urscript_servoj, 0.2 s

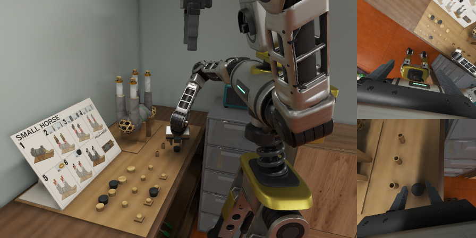R joints 63 70 -111 120 -139 88 160, 268 -406 48, -3 -54 -84, -100 5 0, 47. L joints 154 22 -100 91 -30 104 -109, 274 56 582, 0 0 -100, 0 -100 0, 110. Torso joints 466. Base. Camera 333 674 648, -6 -92 -40, -100 5 3
servoj([1.0914, 1.2252, -1.9312, 2.0995, -2.4286, 1.5297, 2.7880]) # right
rq_move(147) # right
servoj([2.6962, 0.3777, -1.7515, 1.5841, -0.5208, 1.8104, -1.8986]) # left
rq_move(0) # left
set_torso([0.466])
set_base([0.000, 0.000, 0.0000])

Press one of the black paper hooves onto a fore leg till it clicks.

servoj([1.0531, 1.1901, -1.9383, 2.0482, -2.4519, 1.4946, 2.8085]) # right
rq_move(154) # right
set_base([0.000, 0.000, 0.0001])
